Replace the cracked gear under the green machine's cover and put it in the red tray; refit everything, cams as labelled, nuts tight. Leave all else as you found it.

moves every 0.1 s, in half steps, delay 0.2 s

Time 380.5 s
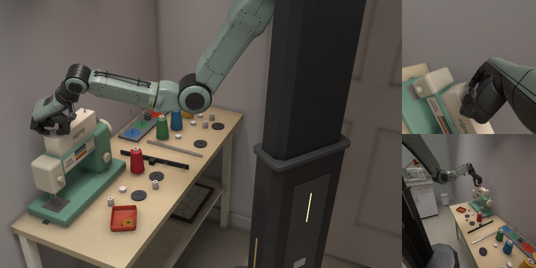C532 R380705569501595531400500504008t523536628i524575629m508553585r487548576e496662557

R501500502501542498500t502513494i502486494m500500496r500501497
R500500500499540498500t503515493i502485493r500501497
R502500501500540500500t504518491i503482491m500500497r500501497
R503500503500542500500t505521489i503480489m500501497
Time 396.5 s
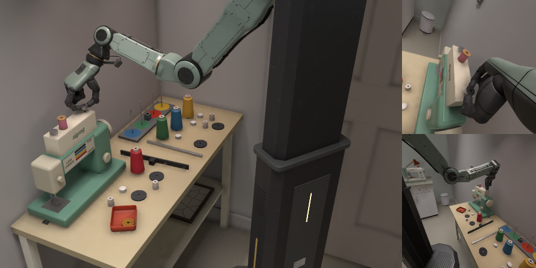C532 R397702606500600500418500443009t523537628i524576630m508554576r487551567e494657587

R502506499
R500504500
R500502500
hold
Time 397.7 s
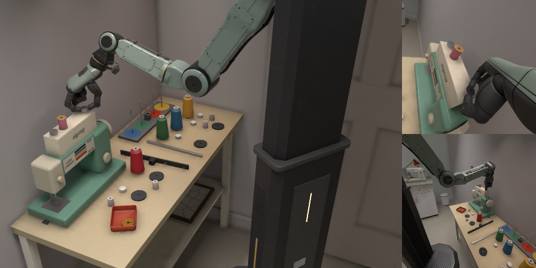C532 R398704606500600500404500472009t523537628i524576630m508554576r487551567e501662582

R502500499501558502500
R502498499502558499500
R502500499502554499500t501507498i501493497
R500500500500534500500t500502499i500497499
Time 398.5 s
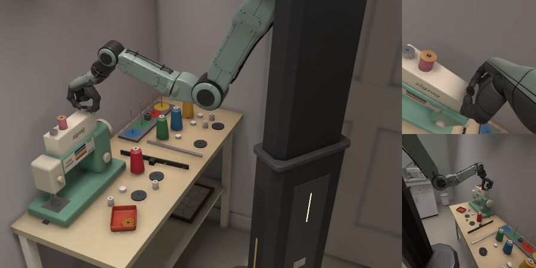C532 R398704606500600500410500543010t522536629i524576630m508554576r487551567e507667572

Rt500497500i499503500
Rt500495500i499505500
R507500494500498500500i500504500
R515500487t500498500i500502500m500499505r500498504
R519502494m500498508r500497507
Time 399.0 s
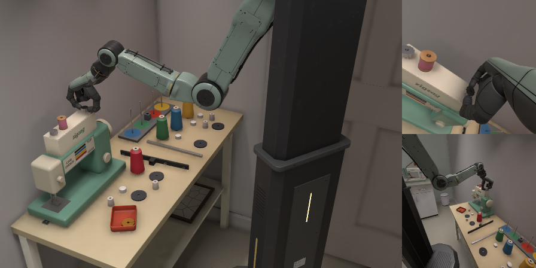C532 R398704606500600500410500543015t522532629i523580630m508554576r487551567e507667572

R515502508t500501500m500499508r500497507
R517502514m500500505r500499505
R522502512i500495499
R515502514
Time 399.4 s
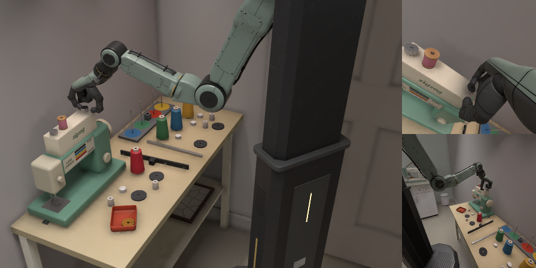C532 R401704606499600500409499543020t522530629i523586631m508552583r487548573e510668571

R501500516i500494498
R482498518i501495498
R463500517i500499500m500500501r500500501
R461500510i500502501m500500503r500500503
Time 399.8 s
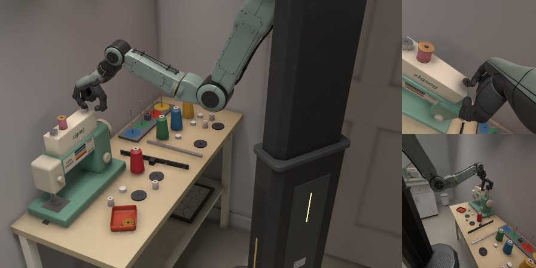C532 R403704609500600500410500543017t522531629i523581630m508552585r487548576e511669572

R474500497m500500503r500500503
R488500487m500500503r500500503
R496498480
R493500475t504500499
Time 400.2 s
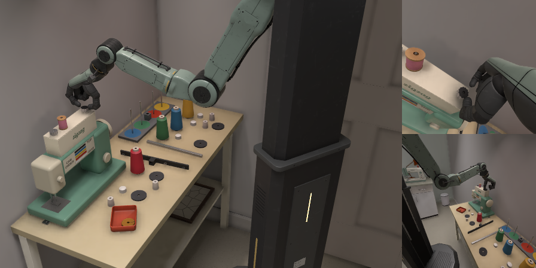C532 R397705611500600500410500543018t521530629i523581630m508552588r487548578e505666574

R486500475
R479500477500500500500t506501499
R472500483t506503498
R480498487
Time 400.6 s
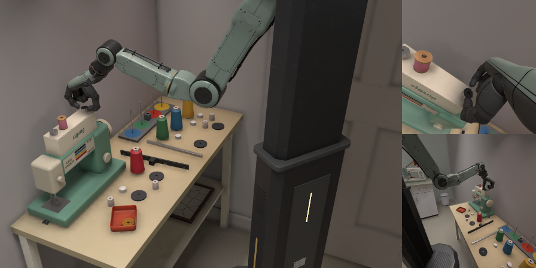C532 R397705608500600500409500542020t519528630i523582631m508552589r487548579e505666573

R498500486t500504498
R521500485
R539498484t498501500
R539498490t498499501
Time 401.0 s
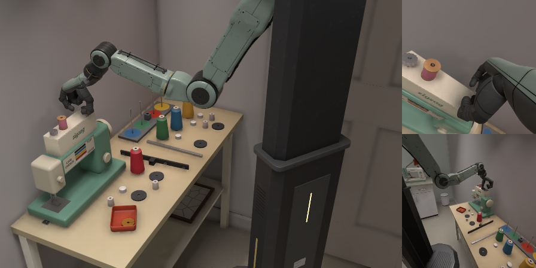C532 R393705603500600500409500542017t525531628i523582631m508552589r487548580e504666571

R528500502t498499501
R512502513
R504504522
R508502527i499497499
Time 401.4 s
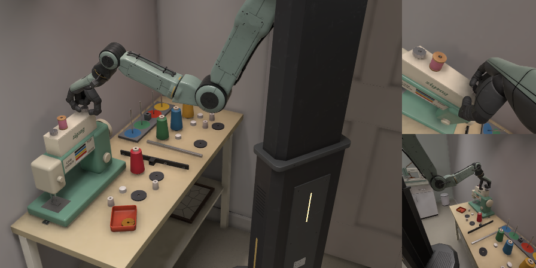C532 R400704601499600500409499542018t523531629i523584631m508552589r487548580e510669570

R516500525i499497499
R520502519i499496499
R522502512i500494499
R512500511
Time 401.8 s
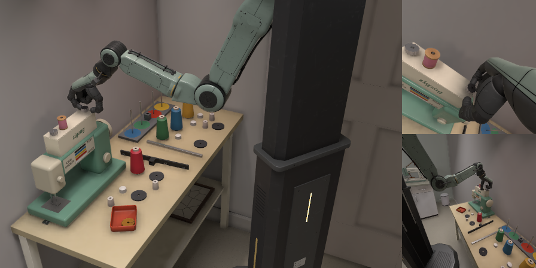C532 R401704606500600500409500542019t523531629i522586631m508552589r487548580e510668571

R498500515i500494498
R480500516i500495498
R463500517i500499500
R464500511i500502501
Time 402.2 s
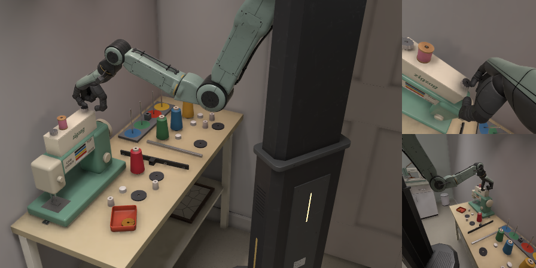C532 R403704609500600500409500542017t523531629i523581630m508552589r487548580e511669572

R474500497
R488500487i500502500
R496498480
R493498477
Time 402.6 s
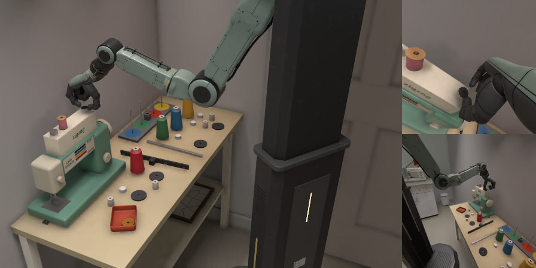C532 R397705611501600500409501542017t521530629i523581630m508552589r487548580e505666574

R486500475t504501499
R479500477
R471500481t506503498
R477500486t504504497
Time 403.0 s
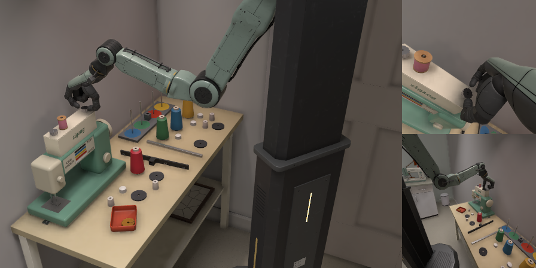C532 R397705608500600500409500542019t519529630i523582630m508552589r487548580e505666573

R496500487t501504497
R521498485
R539498484t498501500
R539498490t498499501
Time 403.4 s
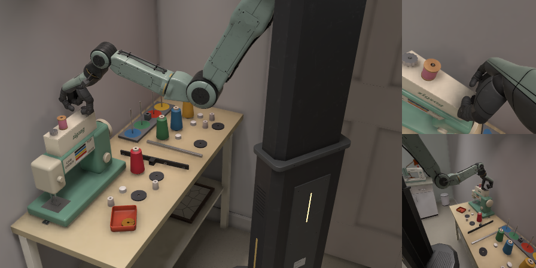C532 R393705603500600500409500542017t525531628i523582630m508552589r487548580e504666571

R528500502t498499501
R512502513
R507504523
R511502528
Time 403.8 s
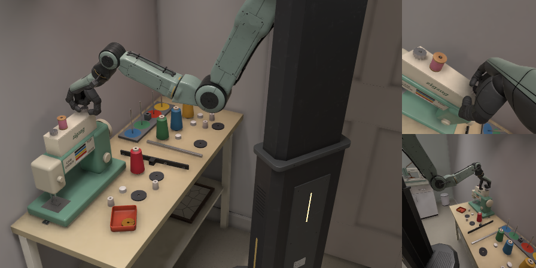C532 R400704601499600500409499542018t523531628i523584631m508552589r487548580e510668570

R516502526i499496499
R521502521
R522502512
R511502509i500494499
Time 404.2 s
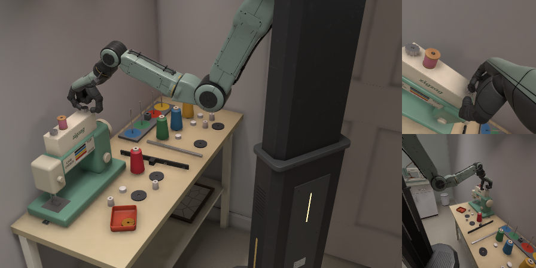C532 R401704605500600500409500542019t523531628i523585631m508552589r487548580e510668571

R498500513i500494499
R480500518i500495499
R464500519i500498499
R464500511i500502500
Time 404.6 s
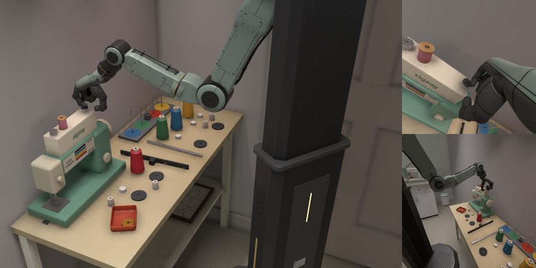C532 R403704609500600500409500542017t523531628i523581630m508552589r487548580e511669572

R474500497
R488498487
R496498480t501500500i500501500
R493500475
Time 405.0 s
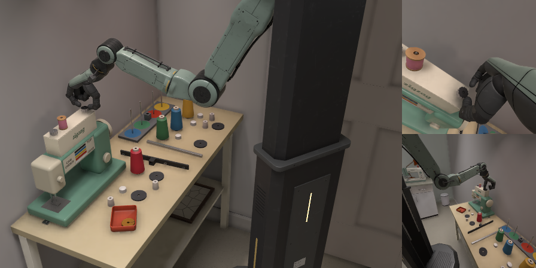C532 R397705611501600500409501542017t521530629i523581630m508552589r487548580e505666574

R486500475t504500500
R479500477t505501499
R472500483
R479498485t504504498
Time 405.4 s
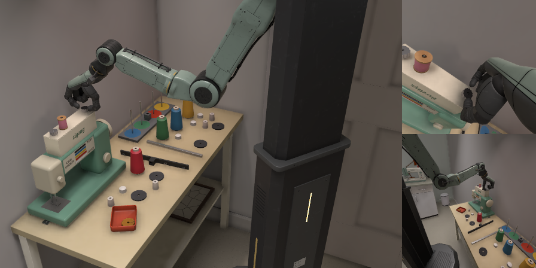C532 R397705608500600500409500542019t519528630i523581630m508552589r487548580e505666573

R496500487t501504498
R521500487t500503498
R539498484t498501500
R539498490t498499500
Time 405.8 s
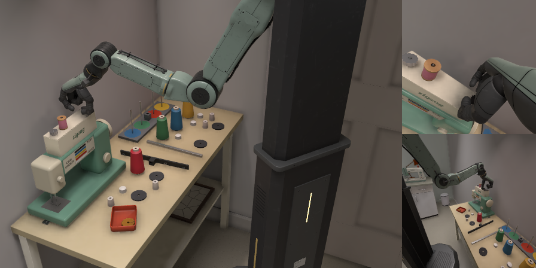C532 R393705603500600500409500542017t525531629i523582630m508552589r487548580e504666571

R527500500t498499501
R512502507
hold
R509502508i499497500
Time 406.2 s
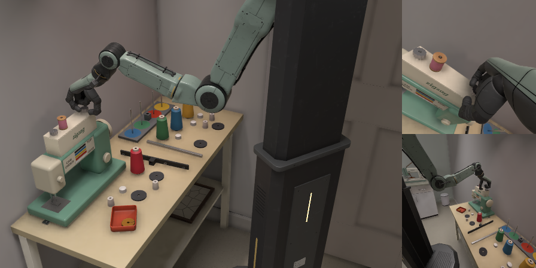C532 R400704601499600500409499542018t523531628i523585631m508552589r487548580e510668570

Ri499497500
hold
R507504510i499495499
R506504521i499494499
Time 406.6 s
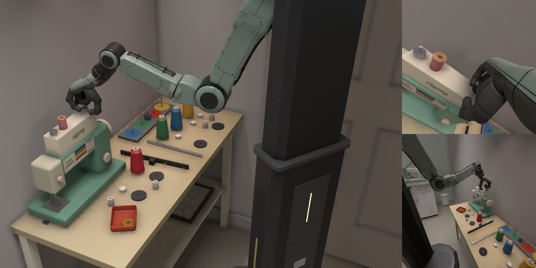C532 R400704601499600500409499542019t523531629i523585631m508552589r487548580e510669570

R510504526
R516504525i500493498
R518502520i500493498
R522502510i500492498
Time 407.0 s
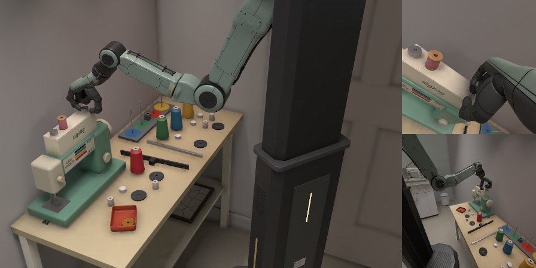C532 R400704604500600500409500542019t523531629i522585631m508552589r487548580e510668571

R515502508i500493497
R502502512i500493497
R484500517
R468500518
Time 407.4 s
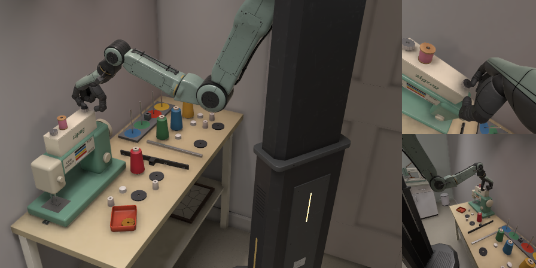C532 R403705608500600500410500543017t523531629i523582631m508552589r487548580e511669572

R464500513i499503501
R471500500i499504502
R484498490i499504502
R494498481
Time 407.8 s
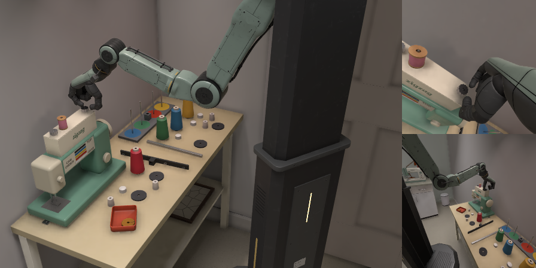C532 R398705611500600500409500542015t523531629i524578629m508552589r487548580e506666574

R493498477i500501500
R488500474t504500499
R480500477t505501499
R473500481t506502498
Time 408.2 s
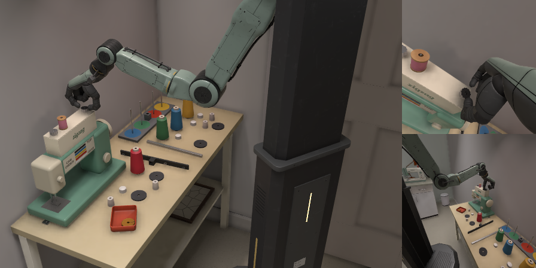C532 R397705609500600500409500542018t519530629i523582631m508552589r487548580e505666573

R476498484t505504498
R490498486t502504497
R512500486t500503498
R537500485t499501500
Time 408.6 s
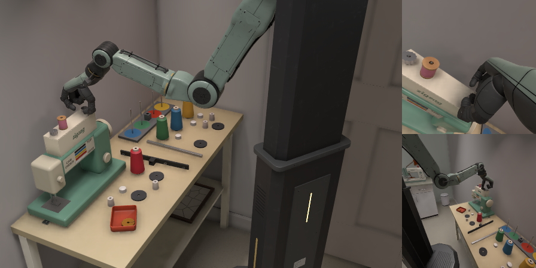C532 R394705604500600500409500542019t525529629i523582631m508552589r487548580e504666572

R543498489t498499501
R531498499t498499501
R516502510
R506504521
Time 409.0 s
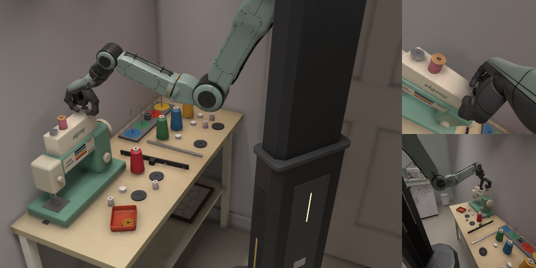C532 R399704601499600500409499542016t524532628i523582631m508552589r487548580e509668570

R508502527i499495498
R514500525
R518500520t499500500
R522500512i500494498
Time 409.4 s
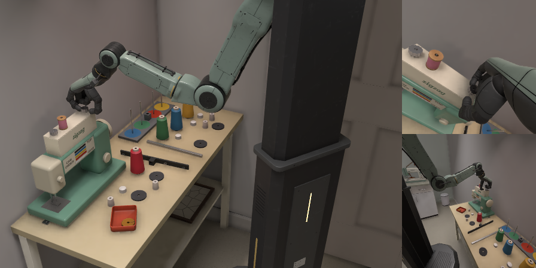C532 R400705604500600500409500542019t523531628i523585631m508552589r487548580e510668571

R516500512
R502502514i501493498
R484500515
R466500519
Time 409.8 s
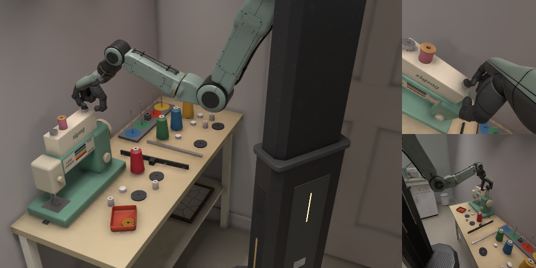C532 R404704608500600500409500543018t522531628i523583630m508552589r487548580e512669572

R462500513i499502501
R471500500i499503501
R484498488
R494498481
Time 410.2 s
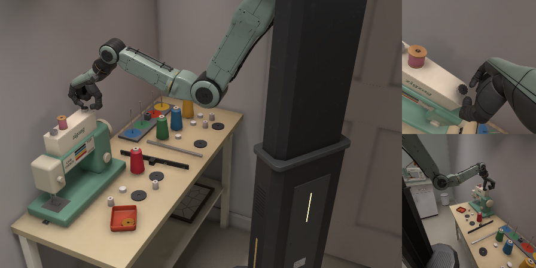C532 R398705611500600500409500542016t522531628i523579629m508552589r487548580e506666574

R495498476t504500500i500501500
R488498474
R480500477t506501499
R473500481
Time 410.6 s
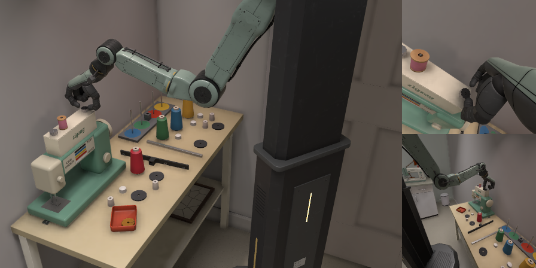C532 R397705609500600500409500542018t518530629i523582630m508552589r487548580e505666573

R476498484t505504497
R492500486
R514500485t500503498
R537498485t498501500
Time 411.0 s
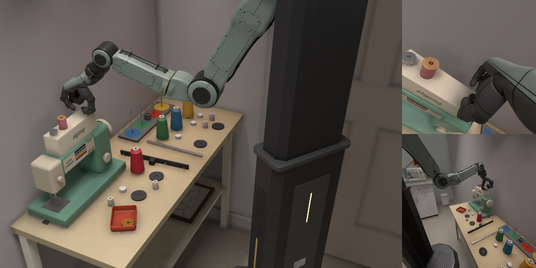C532 R393705604500600500409500542019t525529629i523582630m508552589r487548580e503665572

R541498490t497500501
R531500499
R516502510t499499501
R506504521i500496499
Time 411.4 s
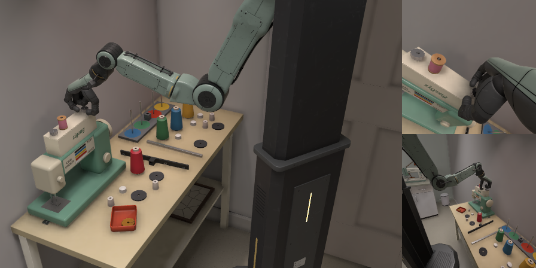C532 R399704602499600500409499542017t524532628i523582630m508552589r487548580e509668570

R508502527
R514500525i500495499
R518500520i500495499
R522500512i500494499
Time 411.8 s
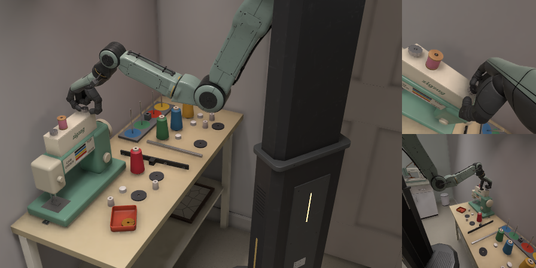C532 R400705604500600500409500542019t523531629i523585631m508552589r487548580e510668571

R516500510
R502502512i501493498
R484500517
R466500519
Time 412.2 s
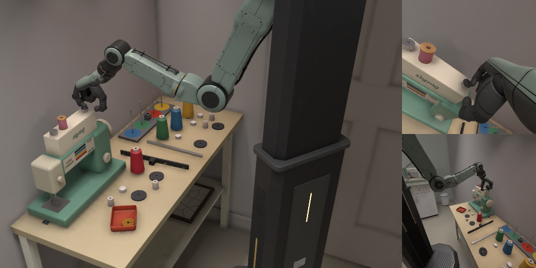C532 R404704608500600500409500543018t523531629i523583631m508552589r487548580e512669572

R462500511i500502501
R471500500i500504501
R484498490
R494498481
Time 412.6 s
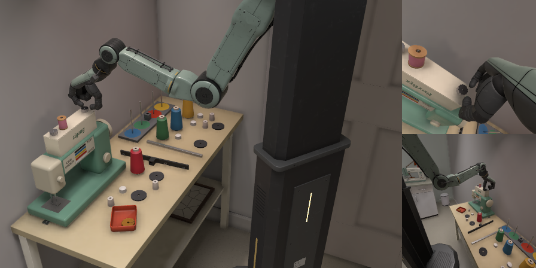C532 R398705611500600500409500542016t523531629i523578630m508552589r487548580e506666574

R501498477i499501500
R509498474t504501499
R511500480
Rt503501499
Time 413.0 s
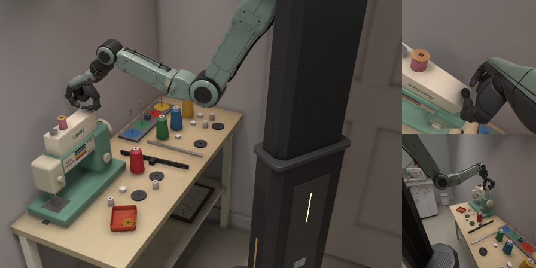C532 R397705609500600500409500542018t520530630i523582630m508552589r487548580e506666573

Rt500501500
Rt499500500
R501500504
R506500498
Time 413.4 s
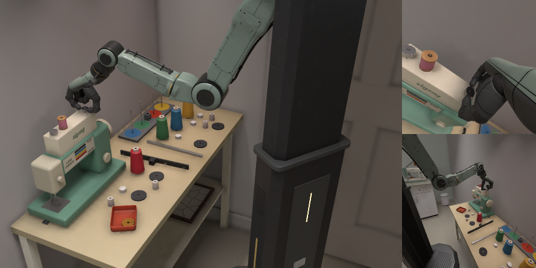C532 R398705606500600500409500542018t524531629i523582630m508552589r487548580e507667572

R511502488
R514502492
R514500506
R515500514
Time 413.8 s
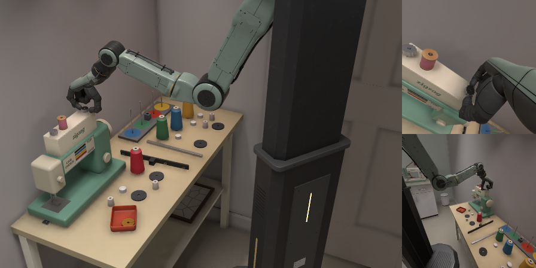C532 R399705606500600500409500542018t522531629i523582630m508552589r487548580e509668571

R519500513i501496499
R514500512
R503500516i501495499
R486500517
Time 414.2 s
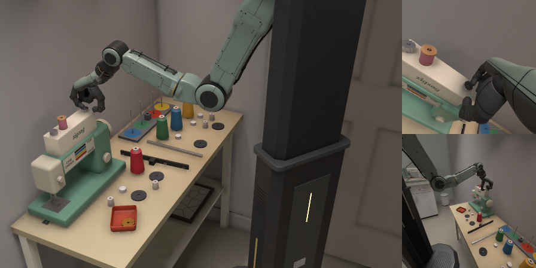C532 R402705608500600500409500542019t522531629i522585631m508552589r487548580e511669571

R471500515i499500500
R467500510i500502500
R475500499
R486498488i500501500
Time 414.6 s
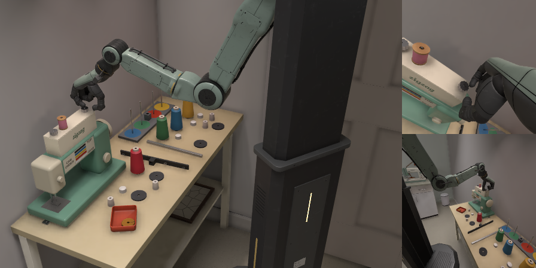C532 R400705611500600500409500542017t522531629i523580630m508552589r487548580e508667573

R496498480
R496498478
R489500476t504501499
R481500479t504501499
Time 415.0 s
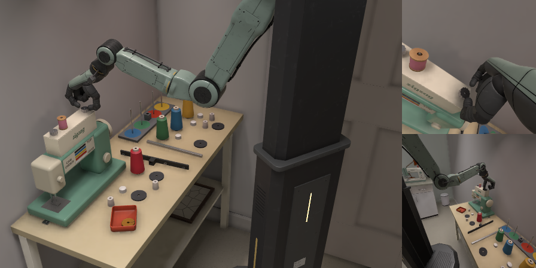C532 R397705610500600500409500542018t520530629i523582630m508552589r487548580e505666573

R476500482
R480498487
R494500487t501503498
R512500486t500503498
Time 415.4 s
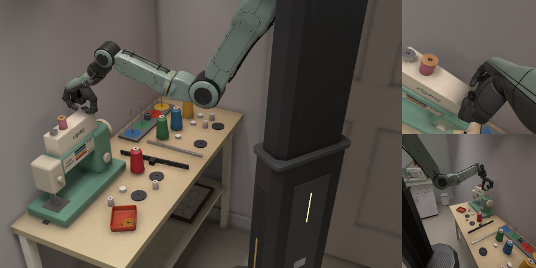C532 R395705605500600500409500542020t524529630i523582630m508552589r487548580e504666572

R531498486t499501499
R535498492t498500501
R525498501t498499501
R514502511
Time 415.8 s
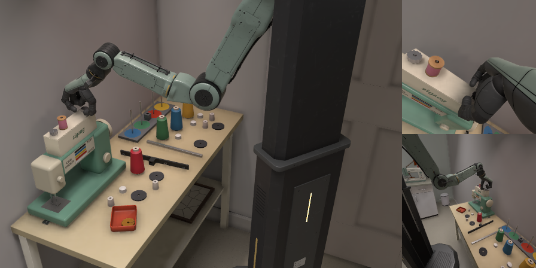C532 R397705602500600500409500542017t524532627i523582630m508552589r487548580e507667570

R506504521
R507502525
R513498523i500497499
R516498520
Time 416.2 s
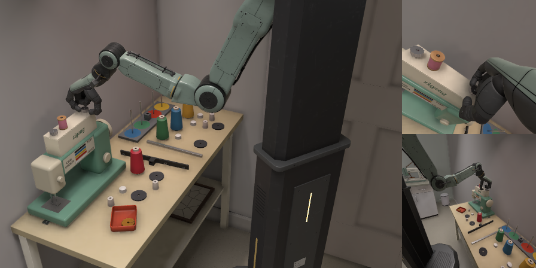C532 R400705603500600500409500542018t522531628i523584631m508552589r487548580e510668570

R519500513i500496499
R514500512i500495499
R502502514
R486500515
